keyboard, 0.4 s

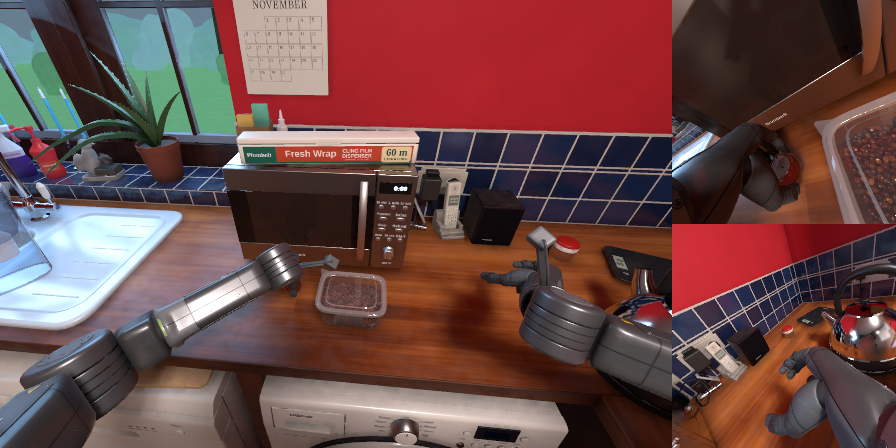R 330 397 406, -21 57 79, 97 0 25, 60, tips 15 9 125, 23 84 126, 6 84 126, -10 40 66, -21 39 60. L -112 548 520, -2 99 12, 17 12 -98, 39, tips 15 -18 124, 21 -72 125, 4 -72 125, -12 -66 122, -28 -68 109. Base. Head 0 34. Camera 1495, 0 57 82, 100 0 0

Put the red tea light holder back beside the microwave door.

L> d1 f12 s1 x15
